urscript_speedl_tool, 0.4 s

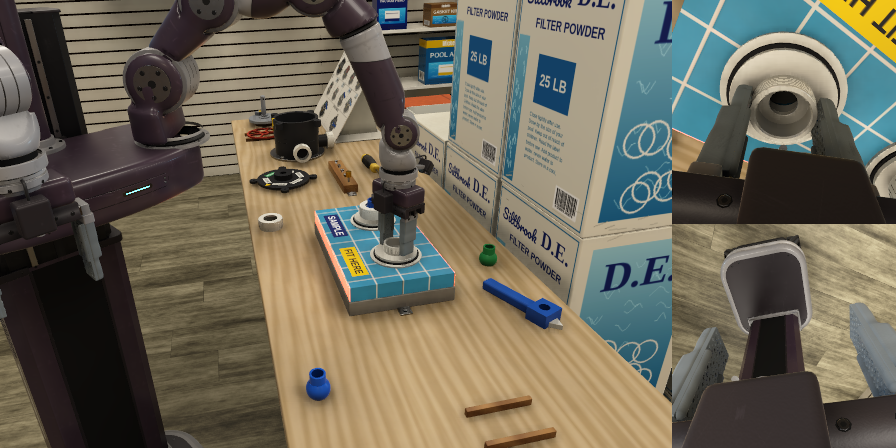R -336 319 511, 0 100 0, -71 0 -70, 94. L 103 491 910, 0 100 0, -59 0 81, 47. Base. Camera 1399, -1 44 90, 100 3 0

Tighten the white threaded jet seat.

speedl(in_tool([0.000, 0.000, 0.000, 0.00, 0.00, 0.00]), a=5) # right
rq_move(0) # right
speedl(in_tool([0.000, -0.001, 0.000, 0.00, 0.00, 0.00]), a=5) # left
rq_move(91) # left
set_base([0.000, 0.000, 0.000])
